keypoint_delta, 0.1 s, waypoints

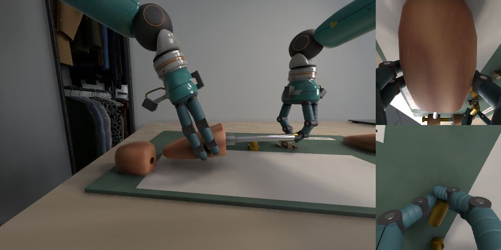R 301 98 392, -1 100 -1, 26 0 -97, 2, tips 0 -10 145, 12 -1 143, -12 19 147. L 38 84 278, 43 90 -3, 10 -2 99, 74, tips 0 47 145, 12 -45 146, -12 -43 146. Base. Head 0 10. Camera 143, 0 18 98, 100 0 0

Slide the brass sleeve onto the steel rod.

R500485500501500496499500504t500511495i500498499m500485495 L498500501502499484505498512t500454486i500538492m500538490 B500500500 E495501
